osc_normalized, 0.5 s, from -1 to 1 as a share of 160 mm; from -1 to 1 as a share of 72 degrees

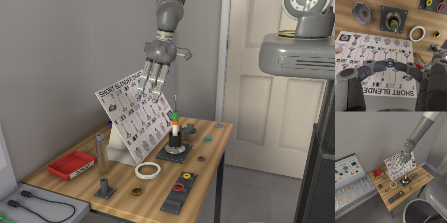R 508 28 1040, 18 2 -98, -8 100 1, 18, tips 0 -24 158, 30 108 170, 0 17 161, -30 104 173. Base. Camera 140 885 1326, 33 -86 -38, -94 -35 -1

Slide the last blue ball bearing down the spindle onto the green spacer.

[-0.144, -0.005, 0.003, 0.000, 0.000, 0.000, 0.96, 0.000, 0.000, 0.000, 0.000, 0.000, 0.000, 0.000, 0.000, 0.000, 0.000, 0.000, 0.000, 0.000, 0.000, 0.000]
